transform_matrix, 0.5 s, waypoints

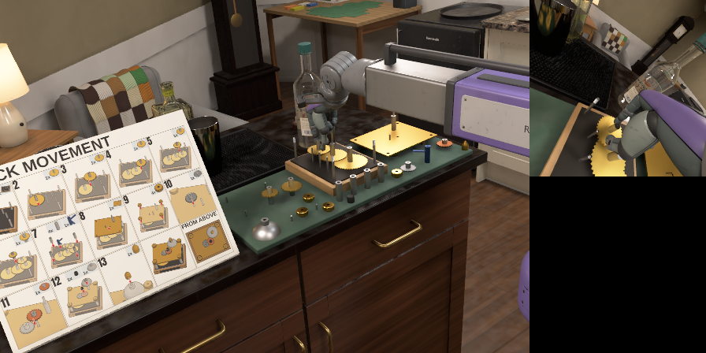R 741 312 76, 2 1 -100, 100 8 2, 7, tips 15 29 122, 15 66 123, 6 36 86, -8 31 78, -18 32 69. Base. Camera -411 626 599, 88 -13 -45, -21 -97 -12
matrix: -0.076 0.997 0.023 0.741 0.997 0.076 0.009 0.312 0.007 0.024 -1.000 0.076; gripper: 0.007; thumb: 0.015 0.029 0.122; index: 0.015 0.066 0.123; middle: 0.006 0.036 0.086; ring: -0.008 0.031 0.078; little: -0.018 0.032 0.069
base: 0.000 0.000 0.000

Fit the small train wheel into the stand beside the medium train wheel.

matrix: -0.124 0.992 0.022 0.731 0.992 0.123 0.010 0.320 0.007 0.023 -1.000 0.098; gripper: 0.008; thumb: 0.015 0.028 0.122; index: 0.015 0.067 0.123; middle: 0.006 0.036 0.087; ring: -0.008 0.031 0.077; little: -0.018 0.033 0.071
